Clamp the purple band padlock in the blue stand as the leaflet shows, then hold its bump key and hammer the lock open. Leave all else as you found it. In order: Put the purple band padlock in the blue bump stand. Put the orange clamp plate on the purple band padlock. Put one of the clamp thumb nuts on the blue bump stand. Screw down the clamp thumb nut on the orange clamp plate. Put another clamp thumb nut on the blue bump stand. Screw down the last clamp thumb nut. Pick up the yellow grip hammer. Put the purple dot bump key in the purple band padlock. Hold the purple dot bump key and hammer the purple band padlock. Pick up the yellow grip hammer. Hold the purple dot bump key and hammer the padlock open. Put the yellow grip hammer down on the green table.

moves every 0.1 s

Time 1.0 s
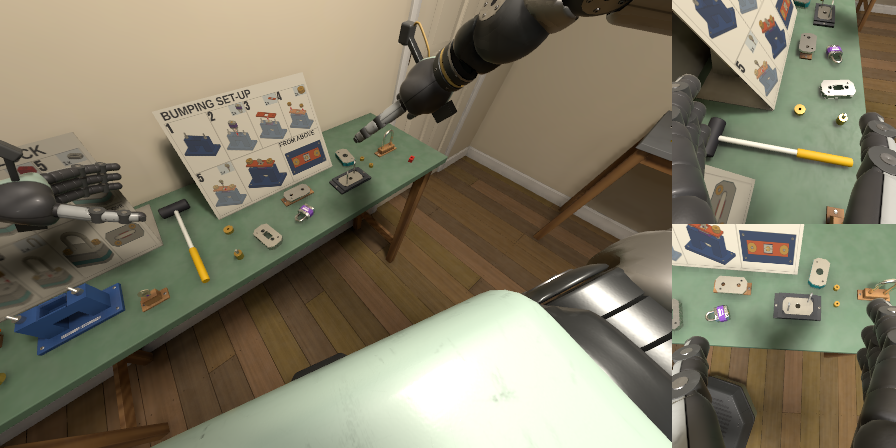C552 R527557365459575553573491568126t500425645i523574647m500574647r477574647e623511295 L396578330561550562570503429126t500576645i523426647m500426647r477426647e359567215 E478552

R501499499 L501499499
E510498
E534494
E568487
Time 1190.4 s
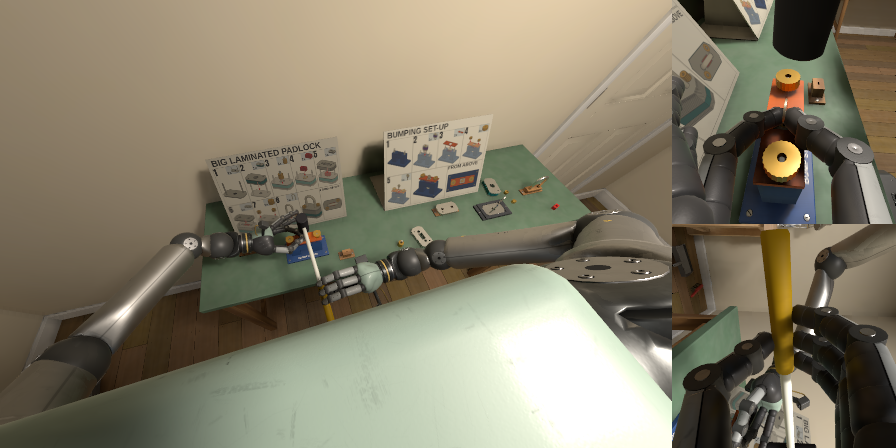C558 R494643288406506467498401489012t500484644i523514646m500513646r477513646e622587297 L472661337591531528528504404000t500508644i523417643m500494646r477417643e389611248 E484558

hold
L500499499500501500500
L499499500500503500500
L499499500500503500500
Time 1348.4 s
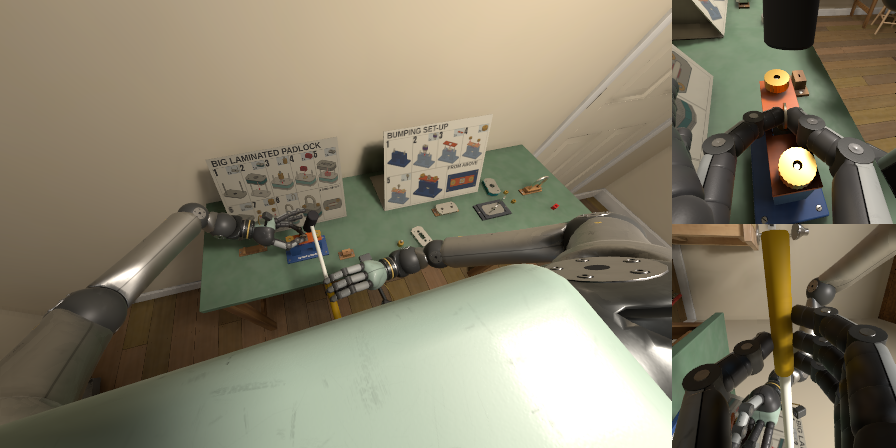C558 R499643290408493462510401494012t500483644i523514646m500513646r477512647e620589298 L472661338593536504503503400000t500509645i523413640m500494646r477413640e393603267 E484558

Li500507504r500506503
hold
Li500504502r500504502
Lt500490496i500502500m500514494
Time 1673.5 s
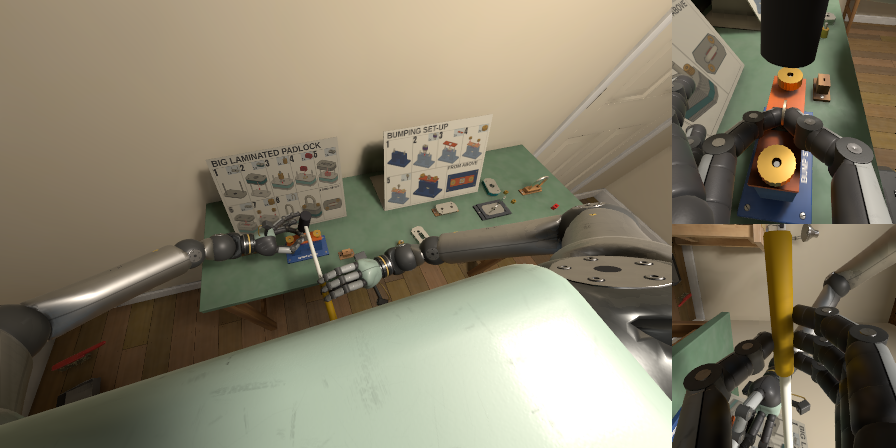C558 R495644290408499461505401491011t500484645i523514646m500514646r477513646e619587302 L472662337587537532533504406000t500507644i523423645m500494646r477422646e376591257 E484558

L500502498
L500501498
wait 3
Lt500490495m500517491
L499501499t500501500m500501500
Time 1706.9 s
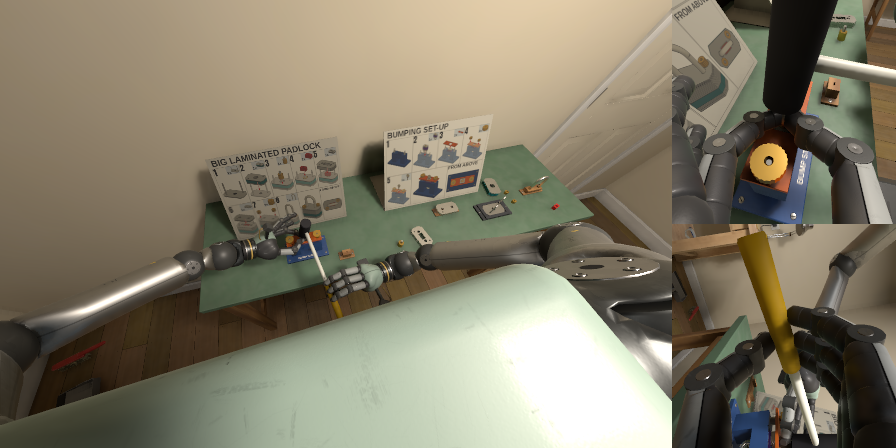C558 R500654292408495462504400505012t500485644i523512645m500514646r477517648e615597297 L472661336582538543545503411000t500508644i523422645m500494645r477423645e375593251 E484558

R515421494525504508500i500494498r500480492e540443495
R504434492521503507500i500488496r500487495
R485495495502500500500i500486494r500490496
R475534499489498496500
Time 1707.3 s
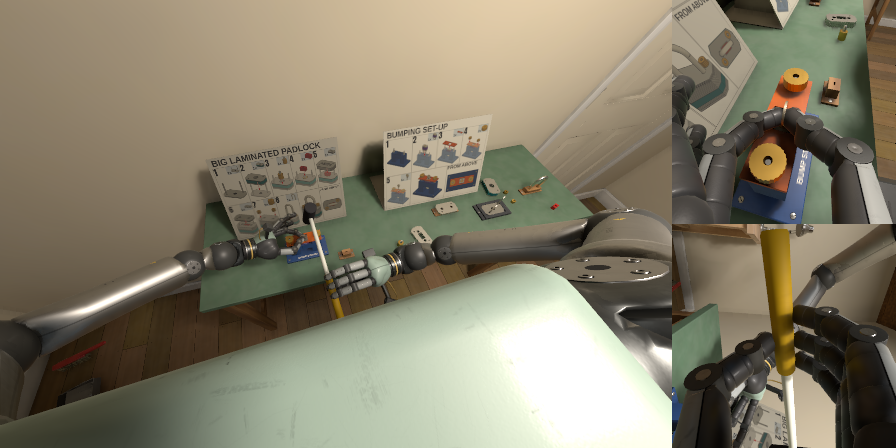C558 R498640291407497464508401489012t500485644i523515646m500514646r477513646e624584297 L472661337582538544546504411000t500507644i523422645m500494645r477423645e374593252 E484558

R483525500
R495507499498500500500
hold
R501499498
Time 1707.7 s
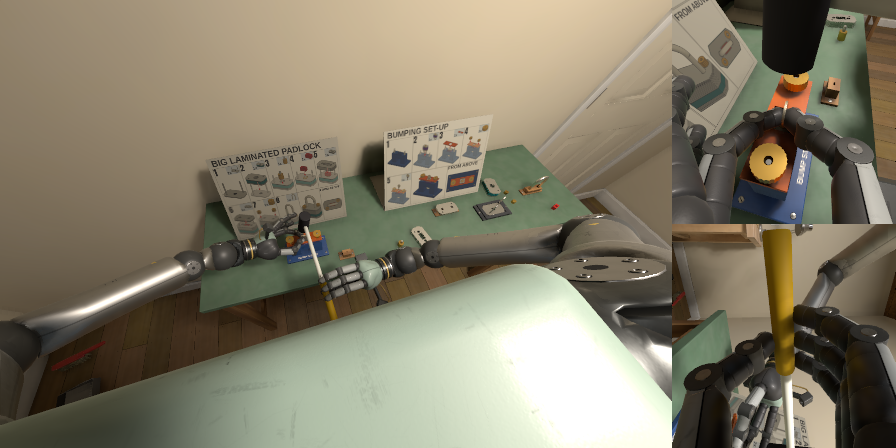C558 R495644290407495463507400494012t500485644i523515646m500514646r477514646e619590298 L472661337582538543546504411000t500507644i523422645m500494645r477423645e375593251 E484558

hold
hold
L500499498500497499500
L500499497500493500500
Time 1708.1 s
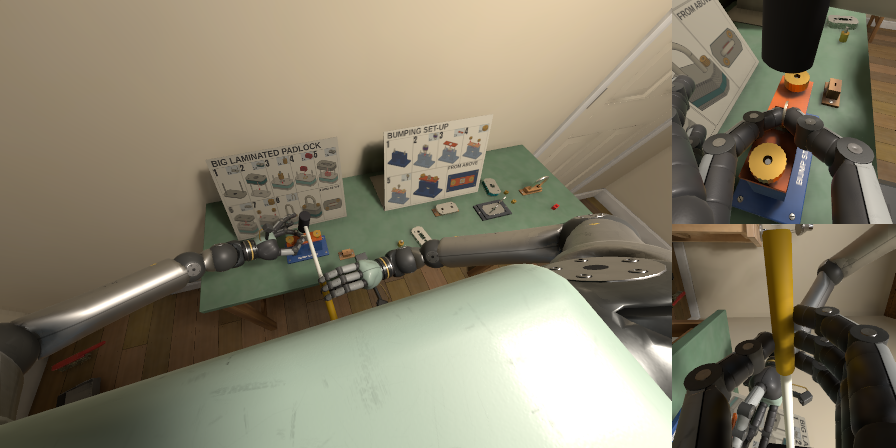C558 R496644290407495463507400494012t500485644i523515646m500514646r477514646e620590297 L472661336581538546548503412000t500508644i523422645m500494645r477423645e375593251 E484558

L500499497501494500500
hold
hold
L499500500500512500500e502491518
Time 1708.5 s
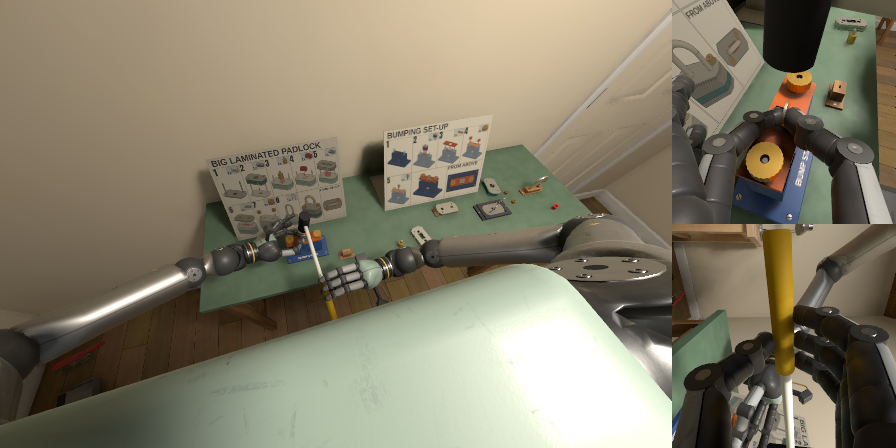C558 R495644291407495463507400494012t500485644i523515646m500514646r477514646e619590298 L472661336580537547550504413000t500507644i523422645m500494645r477423645e374594249 E484558

L499499502500522500500
L499499501499516500500t500484491m500533477
L499499500
hold
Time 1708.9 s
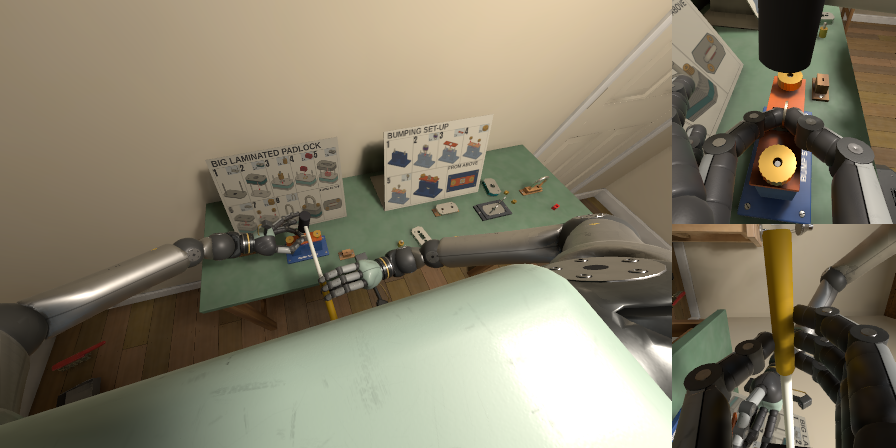C558 R495644290407495463507400494012t500485644i523515646m500514646r477514646e619590297 L472661337587538531533503405000t500508644i523422645m500495645r477423645e376590257 E484558

hold
L500498499
L500497499
L500496499
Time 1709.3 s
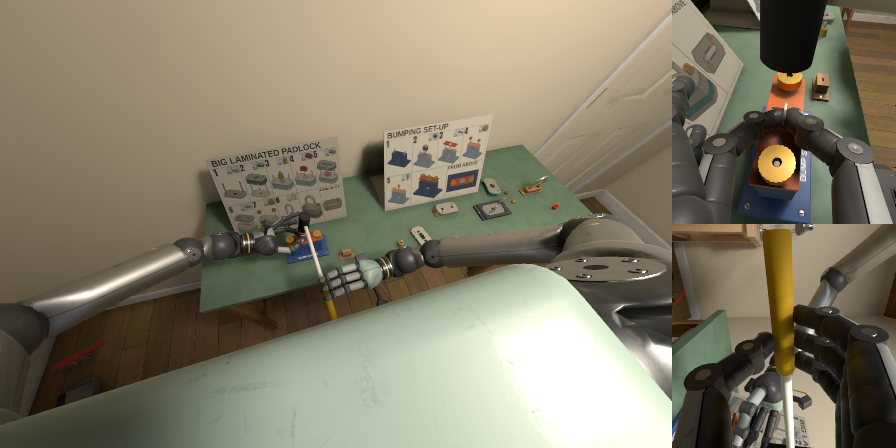C558 R496644290407495463507400494012t500485644i523515646m500514646r477514646e620590297 L472661337587538531533503406000t500508644i523422645m500495645r477423645e376590257 E484558

hold
hold
hold
L500496499
L500495499
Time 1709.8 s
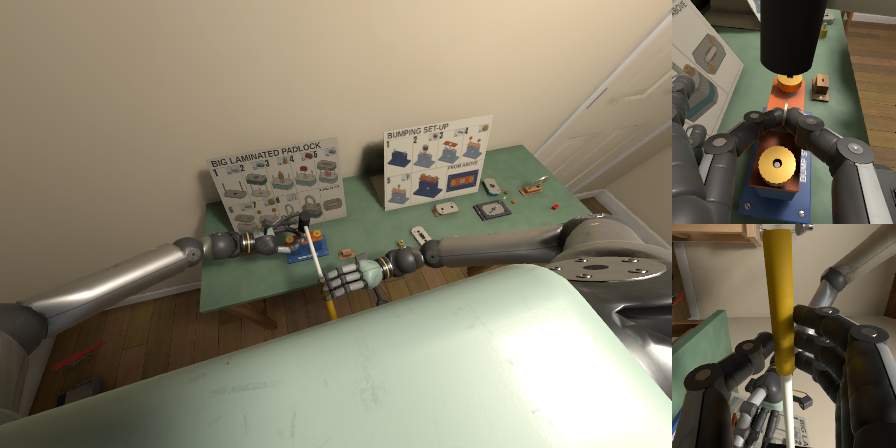C558 R496644290407495463507400494012t500485644i523515646m500514646r477514646e620590297 L472660337587538531533503406000t500508644i523422645m500495645r477423645e376590257 E484558

hold
hold
L499499498
hold
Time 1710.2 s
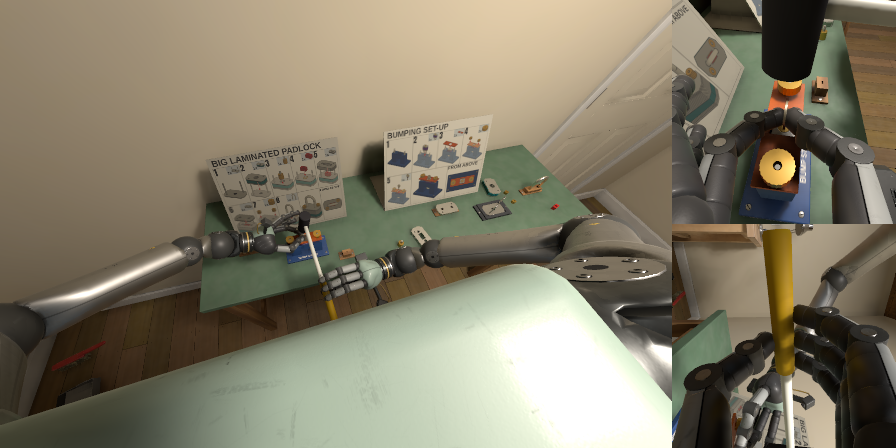C558 R496644291407495463507400494012t500485644i523515646m500514646r477514646e620590298 L472659337587538531533503406000t500508644i523422645m500495645r477423645e376590257 E484558

hold
L500501498
L500502498
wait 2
Lt500491496m500518490
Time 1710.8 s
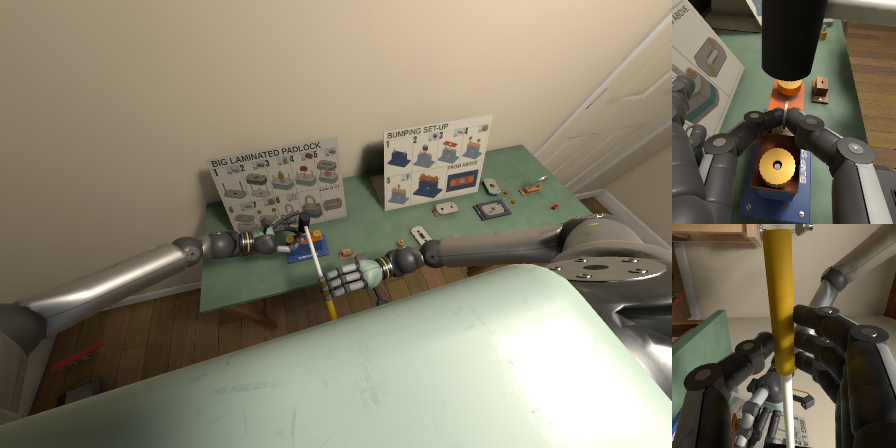C558 R495644291407495463507400494012t500485644i523515646m500514646r477514646e619590298 L472660337587537532533504406000t500508644i523422645m500495645r477423645e376590257 E484558

Lt500500501m500501500
Lt500501500m500499500
hold
L500500499t500501499m500500499
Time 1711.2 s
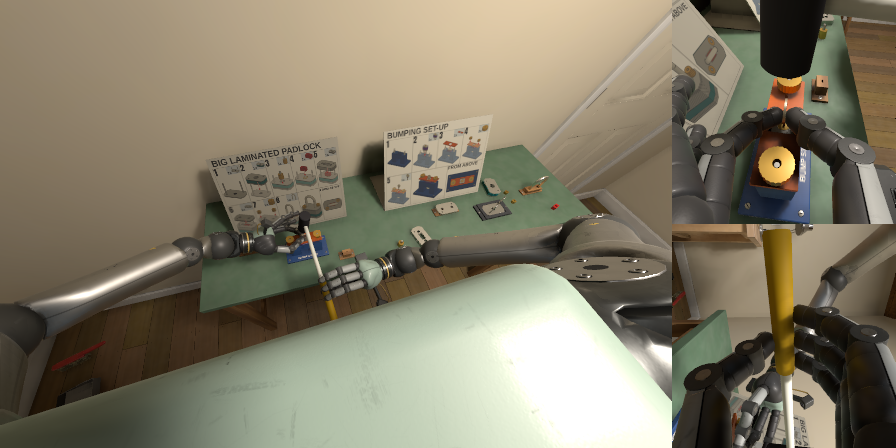C558 R495644291407495463507400494012t500485644i523515646m500514646r477514646e619590298 L472660337587538531533503406000t500510644i523422645m500492646r477423645e376590257 E484558

Lm500500499
Lt500505500i500498499m500496500r500498499
Lt500510500i500488494m500490500r500487493
Lt500511501i500486492m500487501r500483491
Li500486492m500490501r500484490
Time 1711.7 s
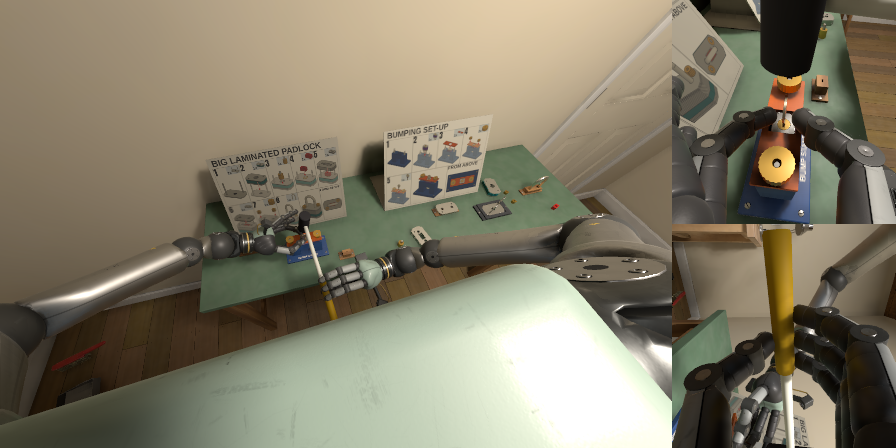C558 R495644291407495463507400494012t500485644i523515646m500514646r477514646e620590298 L472660337587538531533503406015t500518644i523413641m500484646r477412640e376590257 E484558

Li500487491m500495501r500488491
Li500490492r500496496
Li500493494r500496496
Lt500501500
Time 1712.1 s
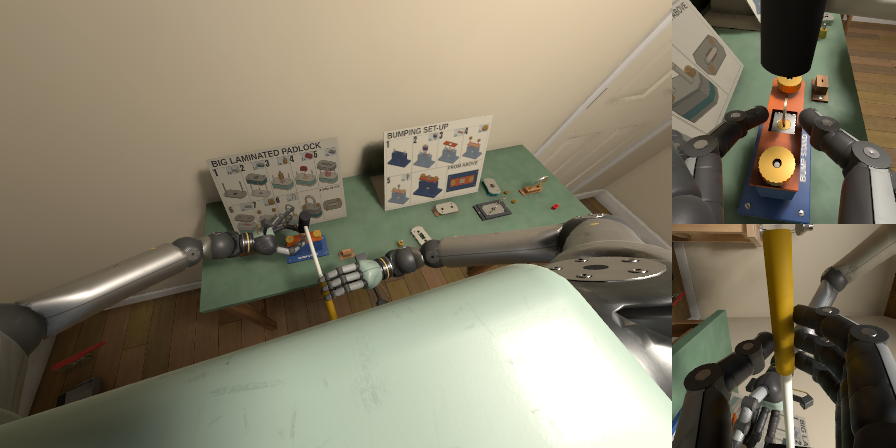C558 R496644291407495463507400494012t500485644i523515646m500514646r477514646e619590298 L472660337587538531533503406025t500522645i523400631m500479647r477406636e376590257 E484558

Li500497498r500495496
hold
hold
L495497497r500496497
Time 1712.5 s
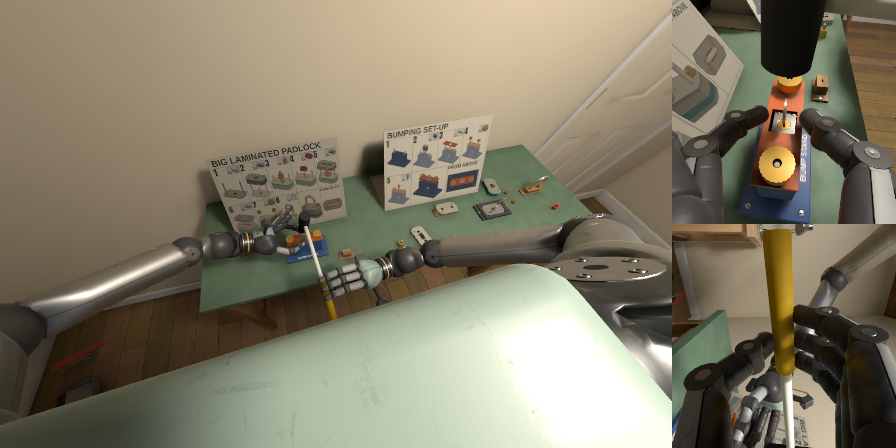C558 R496644291407495463507400494012t500485644i523515646m500514646r477514646e620590298 L472660337587538531533503406025t500522645i523397629m500479647r477403634e376590257 E484558

L491495495r500496496
L493496496r500496496
hold
hold
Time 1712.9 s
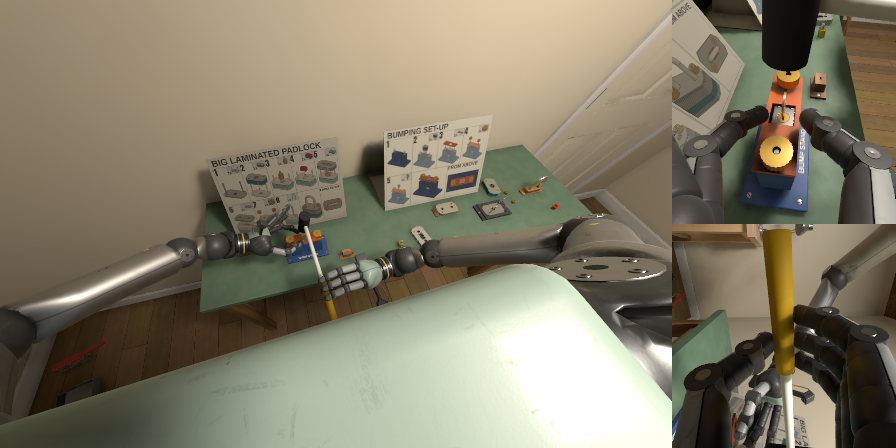C558 R496644291407496463507400494012t500485644i523515646m500514646r477514646e620590298 L470659336587538531533503406025t500522645i523397629m500479647r477399630e374589256 E484558

hold
hold
R504477495509500498500
R504455490517500497500
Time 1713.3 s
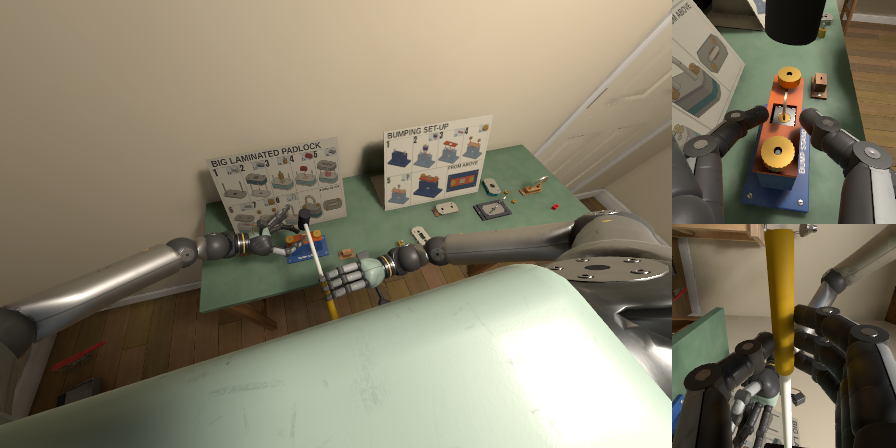C558 R497638290407500463505401486012t500485644i523515646m500514646r477514646e622587297 L470659336587538531533503406025t500522645i523397629m500479647r477398629e374589255 E484558

R489448489519500500500
R475454490516500503500
R480480494507500502500
R494512499497500499500
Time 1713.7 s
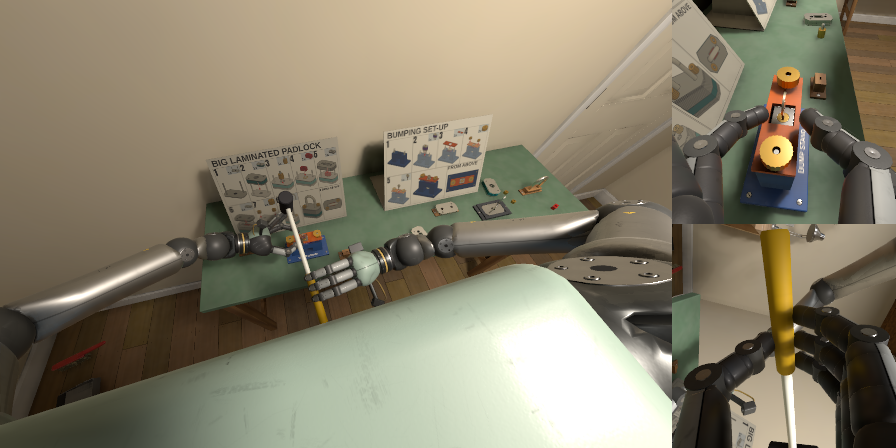C558 R490625287407505464506405470012t500485644i523515646m500514646r477514646e625581298 L470659336587538531533503406025t500522645i523397629m500479647r477398629e374589256 E484558

R509551506484500495500
R519581511473499491500
R523593513469499490500e472538504
R523545508486499495500
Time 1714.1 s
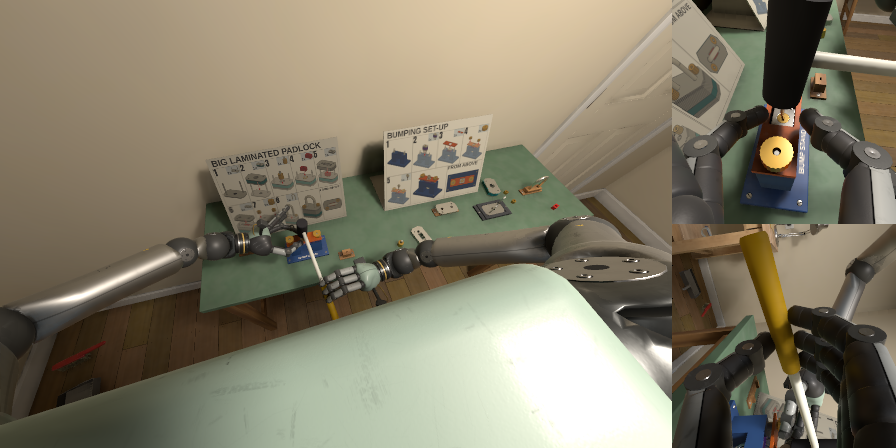C558 R497657291408502461495400506012t500485644i523510644m500515646r477520648e616593299 L469659336587538531533503406025t500522645i523397629m500479647r477398629e374589256 E484558

R521464500512500503500t500521490i500493497m500489495r500481492
R521414495527502508500
R506438493520501506500i500489496m500489496r500487495
R480502496500500500500
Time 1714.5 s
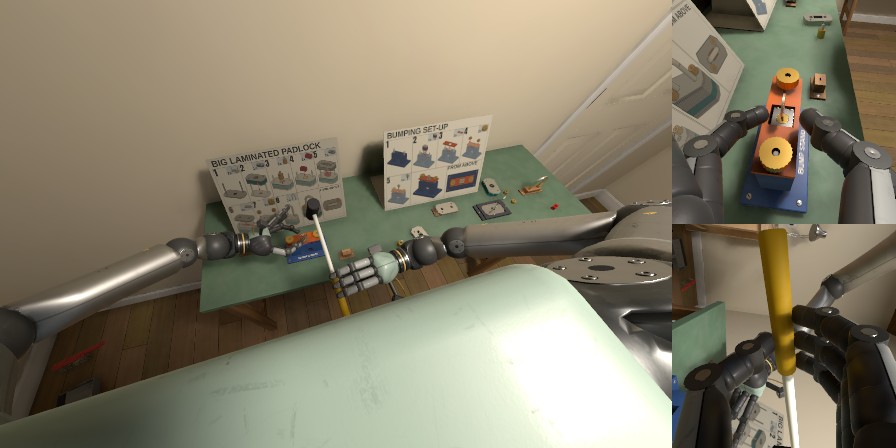C558 R501634291407505463502402481012t500485644i523514646m500514646r477514646e628577296 L469659336587538531533504406025t500522645i523397629m500479647r477398629e374589256 E484558

R469537500489499497500
R481523501
R495506500
R501500497500501500500
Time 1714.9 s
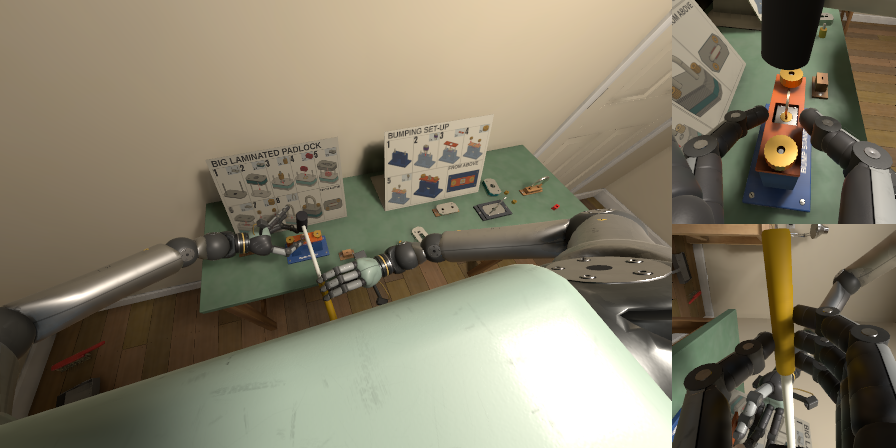C558 R495644290408504462500400490012t500485644i523515646m500514646r477514646e621588298 L470659336587538531533503406025t500522645i523397629m500479647r477398629e375589255 E484558

hold
R501499498501500500500
Lt500496500m500504500
Lt500495500m500505500
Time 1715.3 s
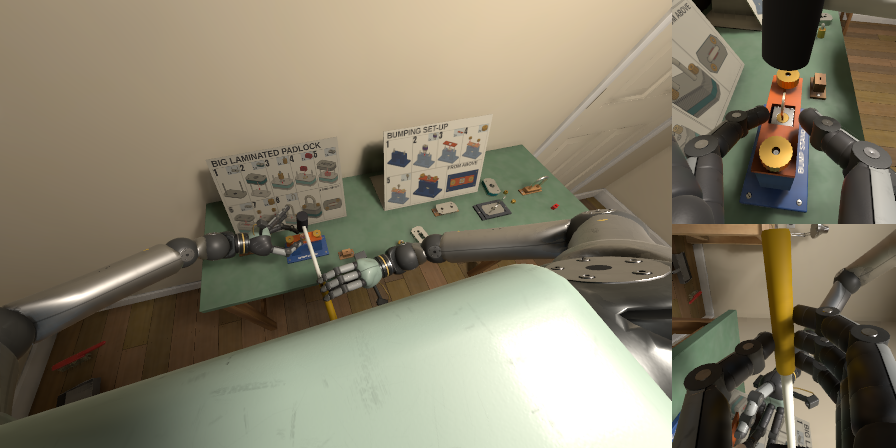C558 R495644290407504462500400490012t500485644i523515646m500514646r477514646e621588299 L469659336587538531533503406022t500521645i523397629m500481647r477398629e374589256 E484558

Lt500495500m500506500
Lt500497499m500504498
Lt500492497i500502502m500512495r500503503
Lt500499500i500501500m500501500r500499500
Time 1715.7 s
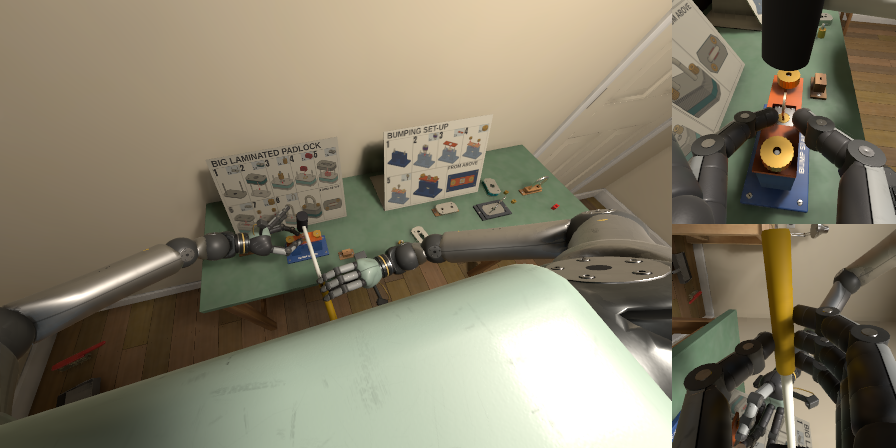C558 R495644290407504462500400490012t500485644i523515646m500514646r477514646e621588298 L469659336587538531533503406007t500515644i523398630m500490644r477399630e374589256 E484558

L502500500t500496499i500501501m500505499r500501501
L507501502t500493498i500504503m500509497r500505504
L509501502t500501501i500497497m500498501r500499499
L505500501m500493503
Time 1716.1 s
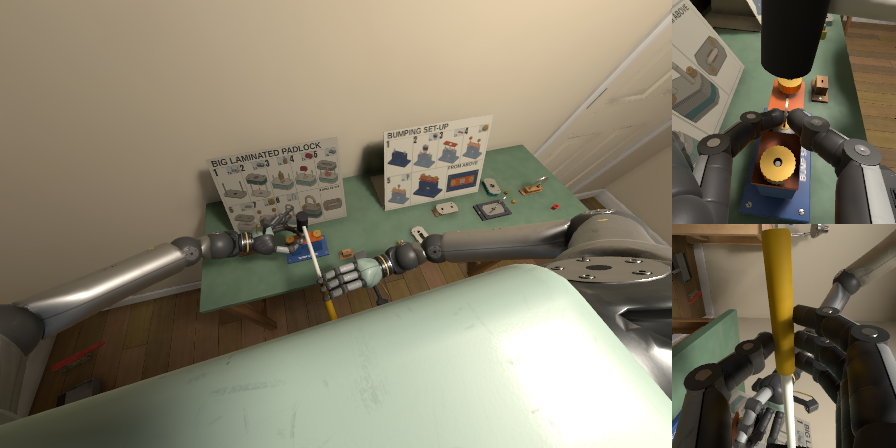C558 R495644290407504462500400490012t500485644i523515646m500514646r477514646e621588298 L472660337587538531533503405003t500513644i523400631m500491645r477402634e375590257 E484558

Lm500491504r500493494
Lm500496502r500496496
Lm500499500
Lr500499499
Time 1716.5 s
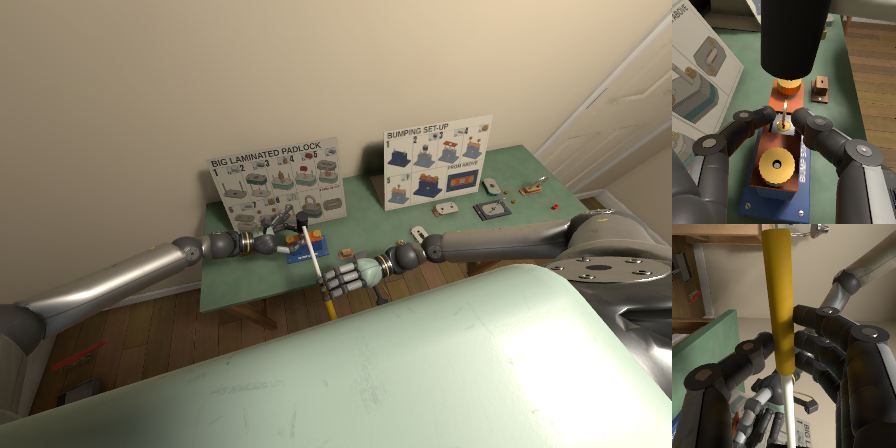C558 R495644290407504462500400490012t500485644i523515646m500514646r477514646e621588298 L472660337587538531533503406012t500515645i523397629m500486647r477398629e376590257 E484558

L500499499
L500499499501500500500
hold
R500499499
hold
L500499499
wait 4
L500498499
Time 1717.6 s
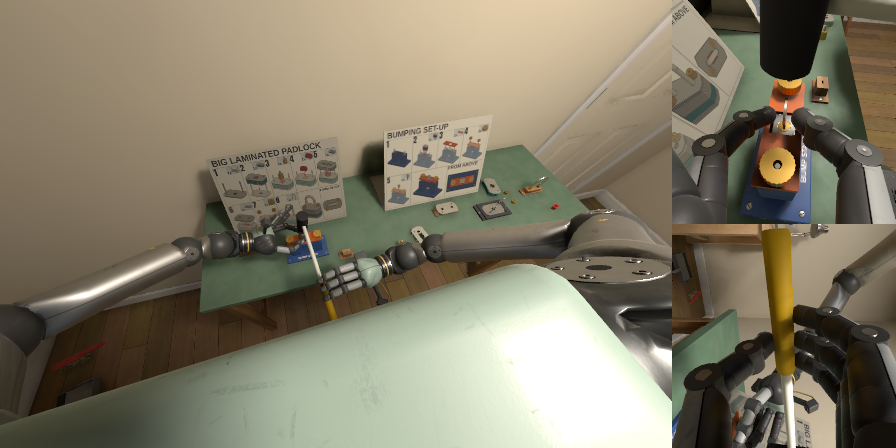C558 R495644290407504462500400490012t500485644i523515646m500514646r477514646e621588298 L472659337587537532533504406012t500515645i523397629m500486647r477397629e375590257 E484558

hold
Ri500488496m500488495
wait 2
L500500498
hold
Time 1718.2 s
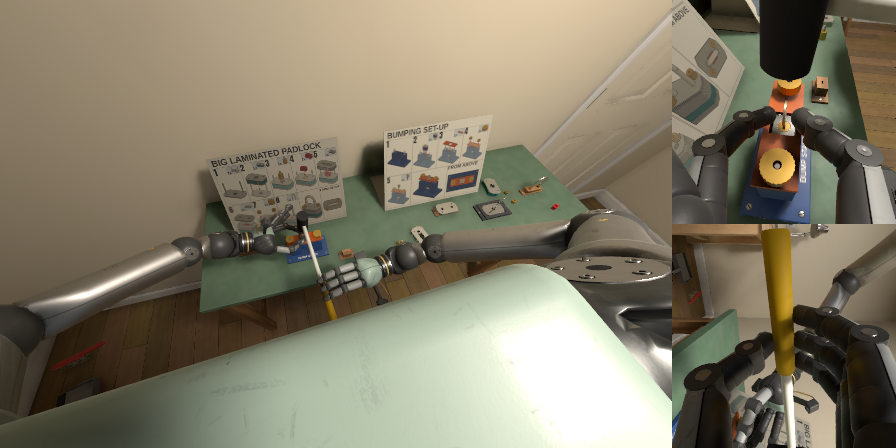C558 R495644290407504462500400490012t500485644i523515646m500514646r477514646e621588298 L472659337587537532533504406012t500515645i523397629m500486647r477397629e375590257 E484558

hold
L500500499
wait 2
Lt500499500m500502500
Lt500495500m500505500
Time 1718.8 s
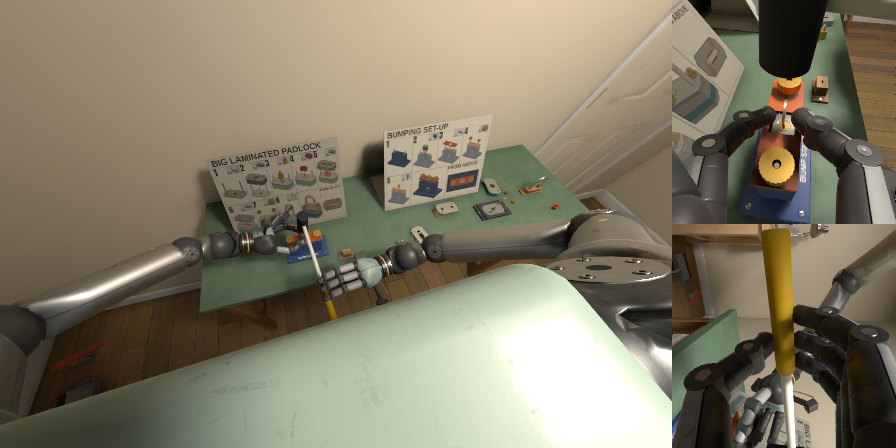C558 R495644290407504462500400490012t500485644i523515646m500514646r477514646e621588298 L472660337587537532533504406011t500515645i523397629m500486647r477397629e375590257 E484558

Lm500505500
Lt500495500m500505500
Lt500495500m500505500
Lt500495500m500505500
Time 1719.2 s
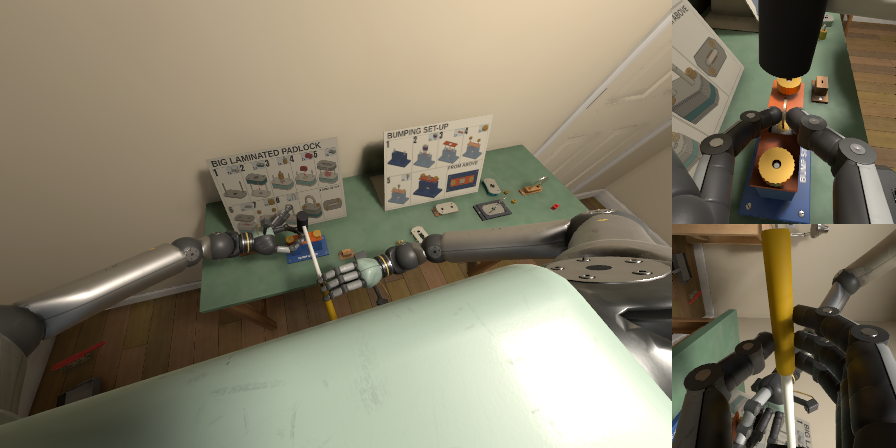C558 R495644290407504462500400490012t500485644i523515646m500514646r477514646e621588298 L472660337587537532533504406001t500510645i523397629m500492647r477397629e375590257 E484558

Lt500499500m500502499
Lt500492496i500503503m500514493r500503503
Lt500484491i500506505m500526484r500506505
Lt500479488i500506505m500532479r500506505
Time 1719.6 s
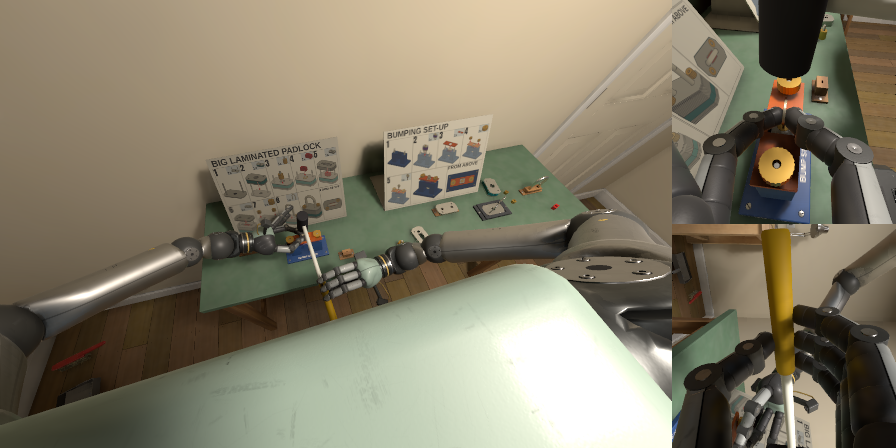C558 R495644290407504462500400490012t500485644i523515646m500514646r477514646e621588298 L472660337587537532533504406000t500508644i523399631m500494646r477400631e375590257 E484558

Lt500480488i500506505r500506505
Li500506505r500506505
Li500507505m500531480r500506505
Li500507505r500506504
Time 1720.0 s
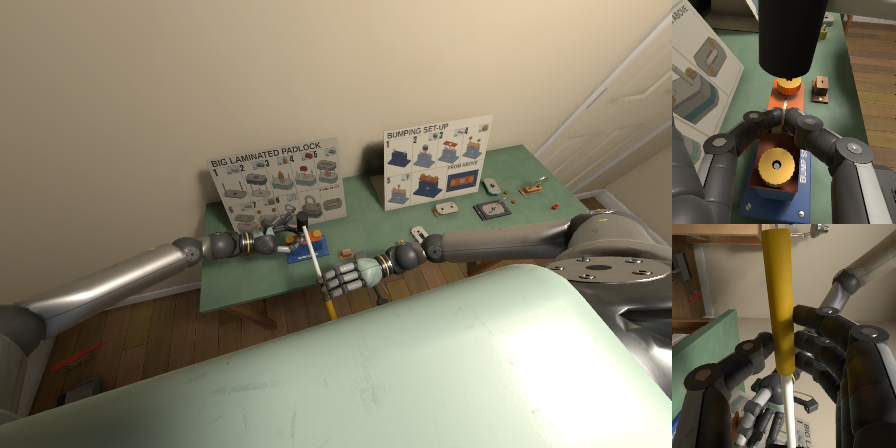C558 R495644290407504462500400490012t500485644i523515646m500514646r477514646e621588298 L472660337587537532533504406000t500507644i523407637m500494646r477407637e375590257 E484558

L500501499i500506504r500504503
L500502499i500506504r500503502
L499502498500499500500r500503502
Lr500501501
